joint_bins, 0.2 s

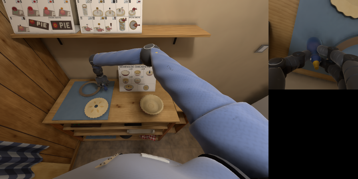R joints 86 -11 -106 65 -67 -10 58, 827 327 110, 24 8 -97, -30 95 0, 12, tips 0 -16 176, 15 18 177, -15 18 178. Torso joints 861. Base. Head 0 49. Camera 138 1 833, 66 0 -75, 0 -100 0

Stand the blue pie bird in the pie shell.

133 144 133 155 122 124 138 0 128 130 128 128 128 128 128 126 127 135 128 128 128 128 128
